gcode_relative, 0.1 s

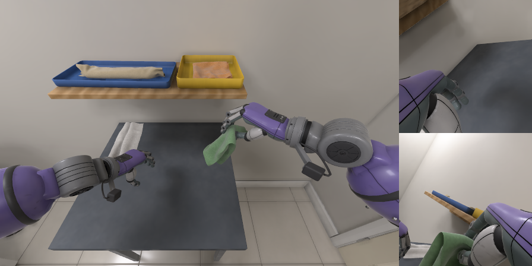R 453 -75 279, 31 57 -76, 55 55 63, 0, tips 15 43 122, 21 57 125, 3 57 124, -13 53 122. L 447 191 88, 12 -6 -99, -90 42 -14, 59, tips 15 -10 124, 21 -84 125, 4 -84 125, -13 -85 122. Base. Head 0 45. Camera 166 0 561, 71 0 -70, 0 -100 0

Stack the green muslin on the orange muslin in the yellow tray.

T1 G91 G1 X3.3 Y2.1 Z8.7 A-0.9 B1.5 C-3.1 S0.0
T2 G91 G1 X0.0 Y0.0 Z0.0 A0.0 B0.0 C0.0 S59.8
